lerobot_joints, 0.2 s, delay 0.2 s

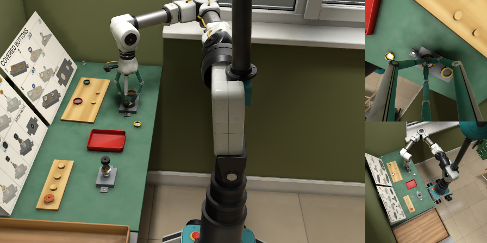R joints 53 85 -52 119 -96 87 -58, 392 -368 38, 1 0 -100, 0 -100 0, 13, tips 0 -12 199, 11 6 199, -12 7 199. Torso joints 268. Base. Camera 152 1111 1120, 1 -78 -62, -100 -5 4
{"j1.pos": 53.2, "j2.pos": 85.4, "j3.pos": -51.8, "j4.pos": 118.8, "j5.pos": -95.5, "j6.pos": 86.9, "j7.pos": -57.6, "grip.pos": 7, "thumb_x.pos": 0.0, "thumb_y.pos": -11.8, "thumb_z.pos": 198.8, "index_x.pos": 10.9, "index_y.pos": 6.5, "index_z.pos": 198.6, "middle_x.pos": -12.4, "middle_y.pos": 7.0, "middle_z.pos": 199.1, "t1.pos": 268.3, "forward.pos": 0.0, "left.pos": 0.0, "turn_left.pos": 0.0}

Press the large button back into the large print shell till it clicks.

{"j1.pos": 53.2, "j2.pos": 85.3, "j3.pos": -51.8, "j4.pos": 118.8, "j5.pos": -95.4, "j6.pos": 87.0, "j7.pos": -57.6, "grip.pos": 12, "thumb_x.pos": 0.0, "thumb_y.pos": -15.7, "thumb_z.pos": 199.4, "index_x.pos": 17.8, "index_y.pos": 10.6, "index_z.pos": 200.4, "middle_x.pos": -16.8, "middle_y.pos": 9.6, "middle_z.pos": 200.2, "t1.pos": 268.2, "forward.pos": 0.0, "left.pos": 0.0, "turn_left.pos": 0.0}
